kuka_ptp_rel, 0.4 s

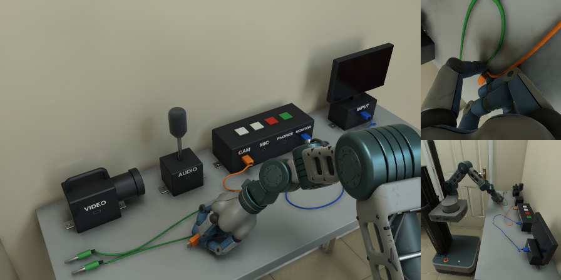R joints -104 116 41 100 -40 21 -173, 493 274 11, 30 56 -78, -95 6 -32, 9, tips 0 -26 159, -15 0 129, 0 2 150, 22 0 96. Torso joints 512. Base. Camera -98 526 785, 72 -34 -60, -44 -90 -2

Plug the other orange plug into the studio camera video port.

GRIP(0.0)
SET_thumb({thumb_x 0.0, thumb_y 23.3, thumb_z -11.1})
SET_middle({middle_x 0.0, middle_y -15.3, middle_z -12.8})
